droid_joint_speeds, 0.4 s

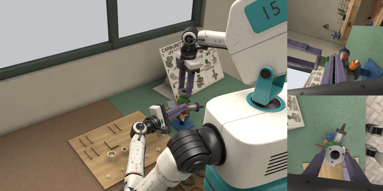R joints 107 6 -102 60 -70 90 -37, 544 -24 197, 0 0 -100, -100 0 0, 57. L joints 15 24 -23 99 -74 47 -138, 500 1 140, 33 -94 0, -40 -13 -91, 3. Torso joints 389. Base. Camera -437 557 914, 78 -30 -55, -36 -93 1

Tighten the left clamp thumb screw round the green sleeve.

[0.00, 0.00, 0.00, 0.00, 0.00, 0.00, 0.00, 0.63, 0.02, -0.08, 0.08, -0.08, -0.04, 0.11, -0.93, 0.86, 0.000, 0.000, 0.000, 0.000]
